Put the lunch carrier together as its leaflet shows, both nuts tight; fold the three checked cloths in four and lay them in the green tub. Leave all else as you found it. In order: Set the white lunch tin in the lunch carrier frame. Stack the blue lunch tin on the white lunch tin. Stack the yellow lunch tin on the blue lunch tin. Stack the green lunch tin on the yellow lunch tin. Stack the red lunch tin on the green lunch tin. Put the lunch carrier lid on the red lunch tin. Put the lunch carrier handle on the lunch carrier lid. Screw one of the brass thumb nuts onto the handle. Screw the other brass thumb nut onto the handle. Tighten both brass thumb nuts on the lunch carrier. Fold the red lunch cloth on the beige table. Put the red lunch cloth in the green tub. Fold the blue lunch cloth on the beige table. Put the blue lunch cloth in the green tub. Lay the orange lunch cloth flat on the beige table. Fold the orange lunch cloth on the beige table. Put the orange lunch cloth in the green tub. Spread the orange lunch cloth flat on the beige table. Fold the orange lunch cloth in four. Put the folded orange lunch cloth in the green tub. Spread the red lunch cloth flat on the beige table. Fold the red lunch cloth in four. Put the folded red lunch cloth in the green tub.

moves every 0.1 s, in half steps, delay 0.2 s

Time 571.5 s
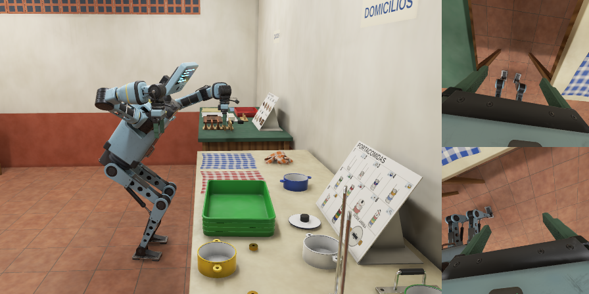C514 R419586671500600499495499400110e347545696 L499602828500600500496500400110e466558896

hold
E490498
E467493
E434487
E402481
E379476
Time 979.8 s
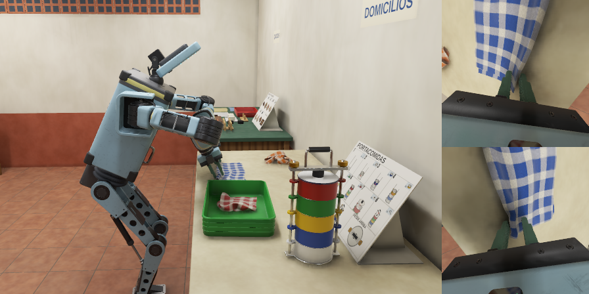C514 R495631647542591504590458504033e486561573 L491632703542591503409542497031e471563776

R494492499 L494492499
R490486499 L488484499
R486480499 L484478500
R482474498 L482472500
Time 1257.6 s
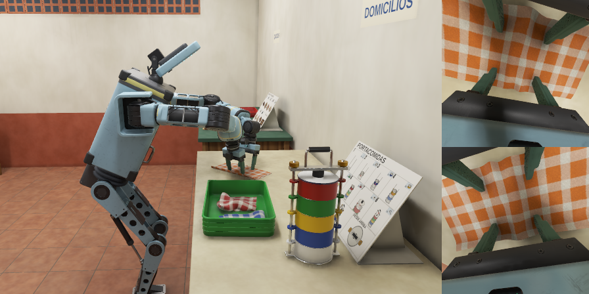C514 R517635673514598515576499435075e494552595 L528636690486598485424500565075e481558747

R500504500500500500493
hold
R498504500502500502492 L500502500500500500493
hold
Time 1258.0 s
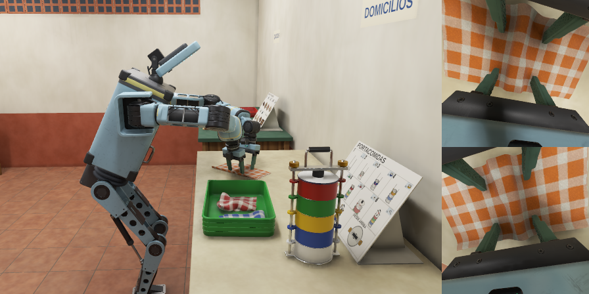C514 R517635673514598515576499435069e494552595 L528636690486598485424500565067e481558747

R500504500
R500504500500500500500
R500504500500500500492 L500502500500500500492
hold
hold
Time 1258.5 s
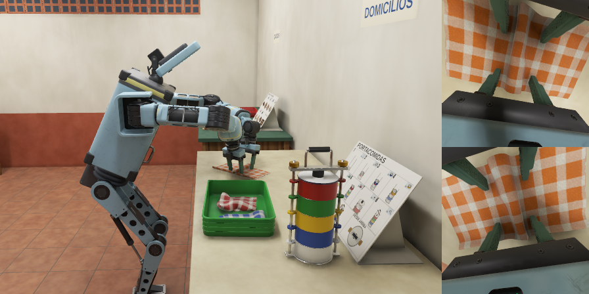C514 R517635673514598515576500435061e494552595 L528636690486598485424500565060e481558747

hold
R500504500500500502493 L500502500500500500493
hold
hold
hold
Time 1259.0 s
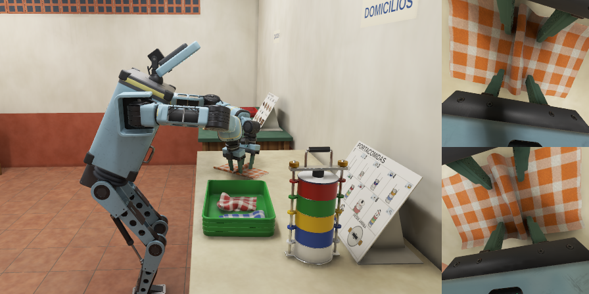C514 R517635672513598515576500435046e494552595 L528636690487598485424500565046e481558747

hold
hold
R498504500500500500492 L500502500500500500492
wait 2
R500504500
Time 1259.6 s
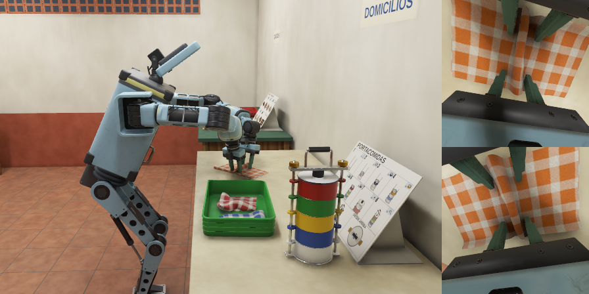C514 R517635673514598515576499435038e494552595 L528636690487598485424500565038e481558747

R500504500502500500492 L500502500500500500492
hold
R500504500500500502500
hold
R500504500500500500493 L502502502500500500493
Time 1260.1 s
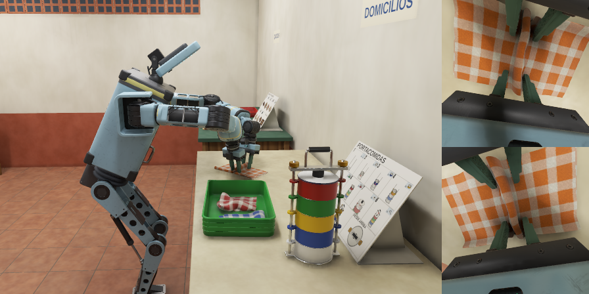C514 R517635673514598516576500435030e494552595 L528636690487598485424500565030e481558747

hold
hold
hold
R498504500500500502492 L500502500500500500492
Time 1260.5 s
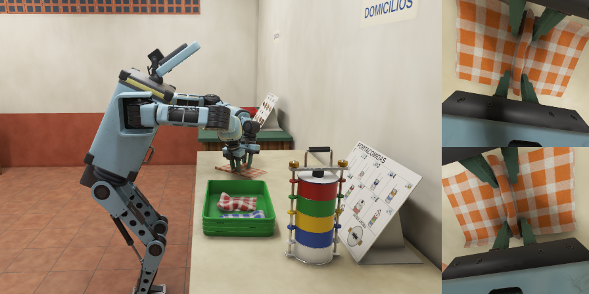C514 R517635673514598515576500435024e494552595 L528636690487598485424500565023e481558747

hold
hold
hold
R500504500500500500493 L500502500500500500494
hold
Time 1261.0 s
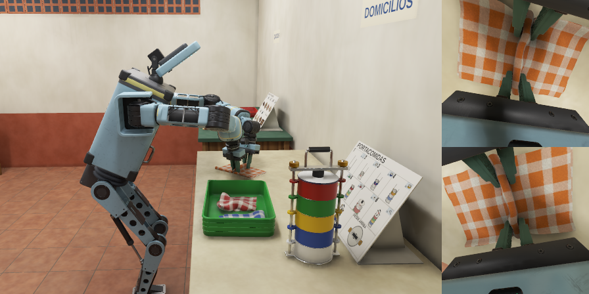C514 R517635673513598515576500435016e494552595 L528636690487598485424500565015e481558748

hold
hold
R500504498500500500495 L500504500500500500495
R500504498500500500495 L500504500500500500495
hold
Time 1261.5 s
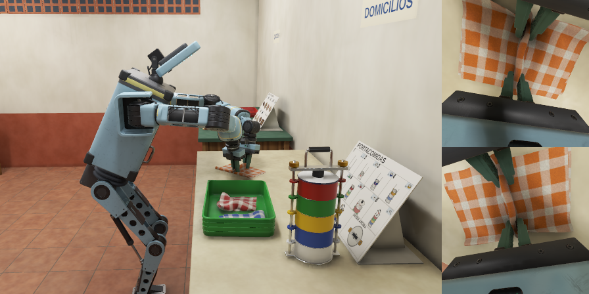C514 R517635673514598516576500435008e494552595 L528636690487598485424500565005e481558748

hold
hold
L502504502500500502490
hold
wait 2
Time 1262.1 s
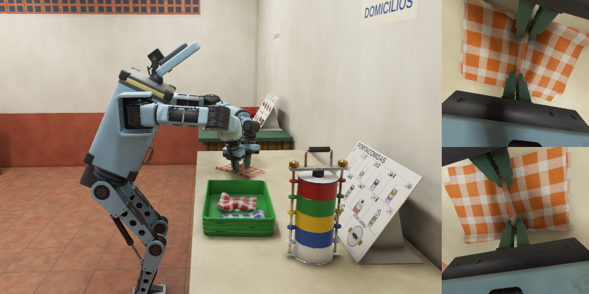C514 R517635673514598516576500435007e494552595 L528635690486598484424500565004e481559747

hold
R500500498 L500500500
R500494498 L500494500
R500484498 L502482500
R500474498 L502472500e500476504
R500466500 L500462500
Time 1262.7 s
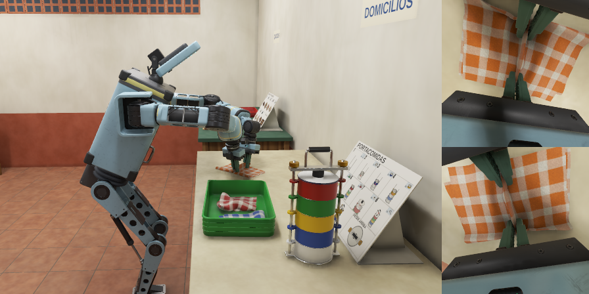C514 R517634673514598516576500435007e494551594 L528635690486598484424500565004e481558748

R500460500 L500458500
R500462500 L500462500
R500468500e498474498 L500468500
R500478500e500482502 L500478500
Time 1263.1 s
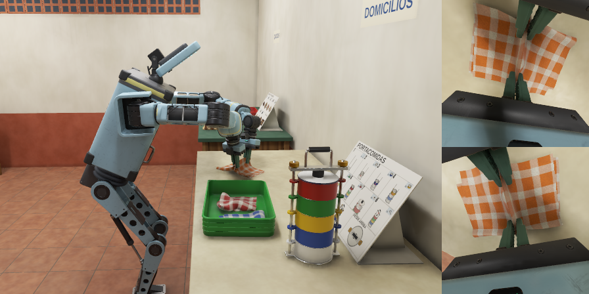C514 R517626673514598516576500435007e494547593 L528626690486598484424500565004e481552749

R500488500 L500486500
R500496500
hold
hold
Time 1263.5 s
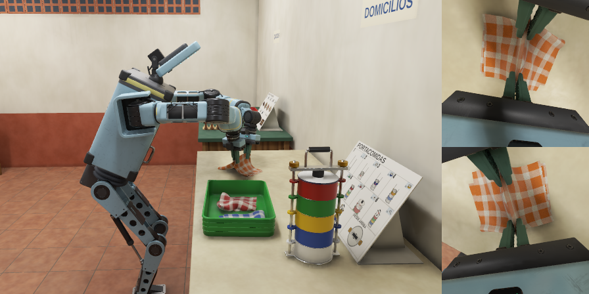C514 R517622673514598516576500435007e494545593 L528622690486598484424500565004e481550750

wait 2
R500494500 L500492500
R500484500 L500484500
R500470500 L500470500
R500458500 L500458500
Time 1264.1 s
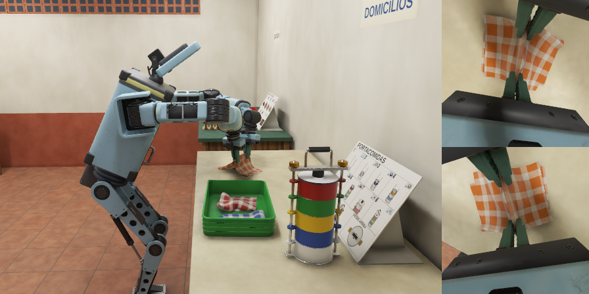C514 R517621673513598516576500435007e494544593 L528621690486598484424500565004e481550750

R500446500 L500444500e498466504
R500440498 L498440500e496460504
R500438500 L498438500
R500440500498498500500 L498440500500496500500
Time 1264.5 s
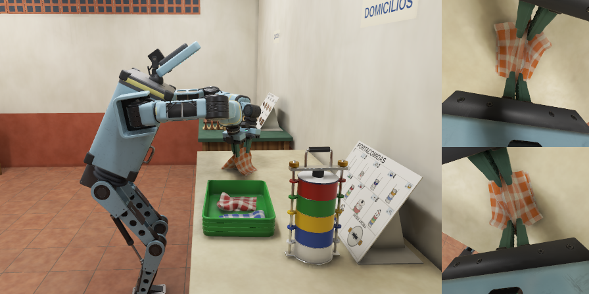C514 R517610673514598516576500435007e493538591 L528611690486598484424500565004e480543751

R500446498500492500500e493470493 L494446501500492500500
R498454496500486502500 L488452501500486500500
R497460494500478500500 L482460500500480500500
R495464493500474500500 L478464502500474500500
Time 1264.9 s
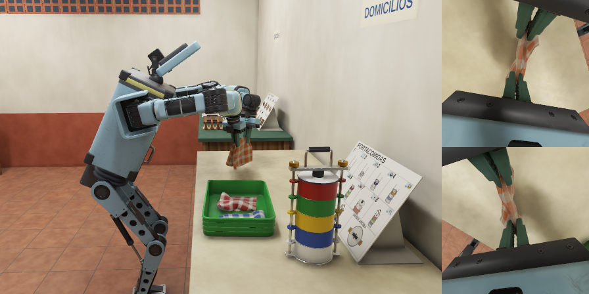C514 R517598672513598516579500438007e491532590 L527599690487598484421500562004e479536753

R495466493500472500500 L476466501500472502500e487468525
R495468493500472500500 L476468502500470502500
R495470493500470500500 L476470500500470500500
R497470494500470500500 L474468499500472500500
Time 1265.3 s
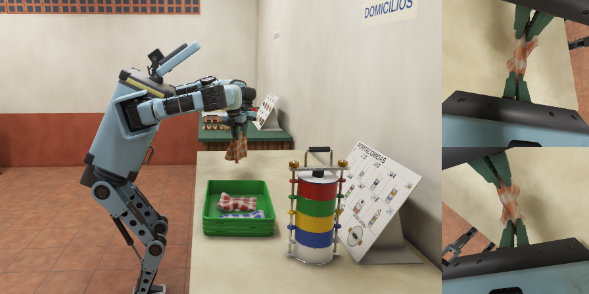C514 R515591671510598518588500452007e490531588 L523592690490598482412500548004e477532757

R496470496500472500500 L474468499500472500500
R496468498500472500500e496486500 L476468498500470500500
R494468497500470500500 L476470498500470502500
R494468497500472500500 L474470497498470502500
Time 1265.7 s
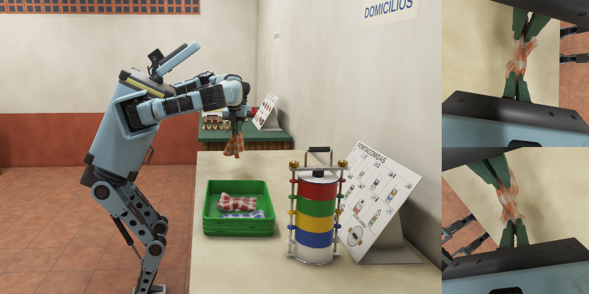C514 R515584670506598520596500473007e489530586 L517585690495598481404500527004e474526762

R496474498500476502500 L476472498500474500500e483470512
R498476498500478500500 L482474498500478500500e483468506
R498484498500484500500 L488482499500484500500e490480503
R498490498500490500500 L492490499500490500500
